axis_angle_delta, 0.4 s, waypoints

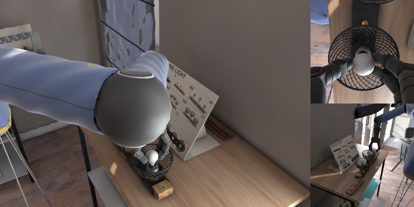R 561 -395 129, 0 0 -100, 100 0 0, 35, tips 0 -29 177, 15 29 178, -15 28 178. Base. Camera 179 -1085 877, 42 72 -55, 86 -51 -2

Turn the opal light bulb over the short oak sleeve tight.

position: 0.0 0.1 0.0; rotation: 0.08 -0.07 -0.99 1.6; gripper: 4.2; thumb: 0.0 -0.4 0.0; index: 0.0 0.4 0.0; middle: 0.0 0.4 0.0
